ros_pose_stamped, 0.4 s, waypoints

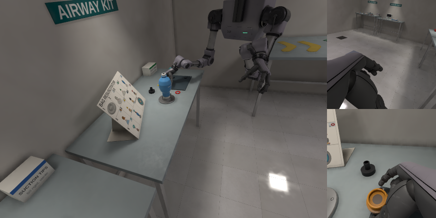R 545 -313 42, 49 38 -78, 52 -85 -9, 46, tips 15 5 125, 24 87 125, 5 44 74, -11 40 66, -27 38 60. L 518 341 243, 64 -19 -74, -28 -96 0, 96, tips 15 12 123, 26 -105 124, 5 -106 125, -16 -106 122, -40 -102 103. Base. Camera 1248 622 654, -45 -66 -60, -77 63 -12
right_pose: {position: {x: 0.5452, y: -0.3132, z: 0.0417}, orientation: {x: -0.913, y: -0.242, z: -0.304, w: 0.127}}
right_gripper: {position: 0.0455}
right_thumb: {thumb_x: 0.0149, thumb_y: 0.0049, thumb_z: 0.1247}
right_index: {index_x: 0.0242, index_y: 0.0871, index_z: 0.1253}
right_middle: {middle_x: 0.0050, middle_y: 0.0437, middle_z: 0.0742}
right_ring: {ring_x: -0.0113, ring_y: 0.0400, ring_z: 0.0662}
right_little: {little_x: -0.0270, little_y: 0.0375, little_z: 0.0597}
left_pose: {position: {x: 0.5182, y: 0.3408, z: 0.2433}, orientation: {x: 0.924, y: -0.131, z: 0.355, w: 0.050}}
left_gripper: {position: 0.0960}
left_thumb: {thumb_x: 0.0150, thumb_y: 0.0120, thumb_z: 0.1231}
left_index: {index_x: 0.0259, index_y: -0.1054, index_z: 0.1244}
left_middle: {middle_x: 0.0050, middle_y: -0.1062, middle_z: 0.1253}
left_ring: {ring_x: -0.0161, ring_y: -0.1063, ring_z: 0.1217}
left_little: {little_x: -0.0397, little_y: -0.1020, little_z: 0.1032}
base: {forward: 0.0000, left: 0.0000, turn_left: 0.000}

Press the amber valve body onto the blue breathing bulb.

right_pose: {position: {x: 0.5449, y: -0.3136, z: 0.0419}, orientation: {x: -0.912, y: -0.240, z: -0.306, w: 0.130}}
right_gripper: {position: 0.0376}
right_thumb: {thumb_x: 0.0151, thumb_y: 0.0095, thumb_z: 0.1247}
right_index: {index_x: 0.0232, index_y: 0.0811, index_z: 0.1253}
right_middle: {middle_x: 0.0050, middle_y: 0.0438, middle_z: 0.0742}
right_ring: {ring_x: -0.0112, ring_y: 0.0400, ring_z: 0.0659}
right_little: {little_x: -0.0270, little_y: 0.0375, little_z: 0.0603}
left_pose: {position: {x: 0.5182, y: 0.3410, z: 0.2429}, orientation: {x: 0.924, y: -0.131, z: 0.355, w: 0.050}}
base: {forward: -0.0007, left: 0.0000, turn_left: 0.000}
